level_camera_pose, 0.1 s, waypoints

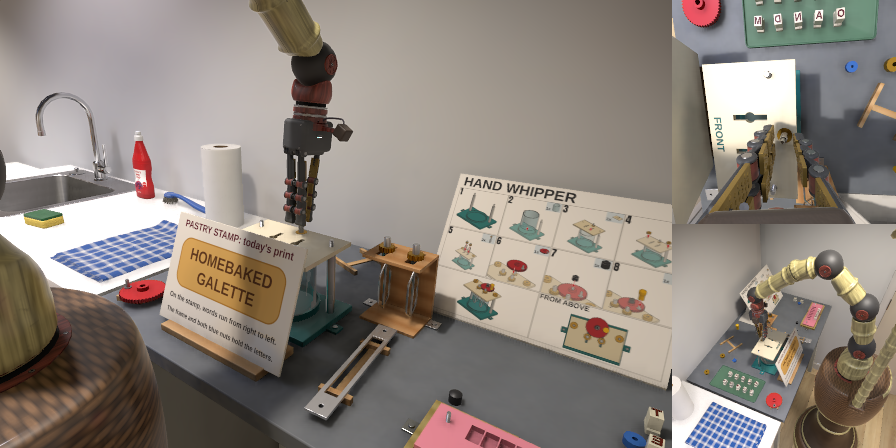R -61 257 806, -8 99 -7, 56 10 82, 24. Base. Camera 448, 1 33 95, 100 -3 0
R485564452492599493556510582024 B500500500

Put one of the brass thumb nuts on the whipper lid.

R482557462494600494568508573050
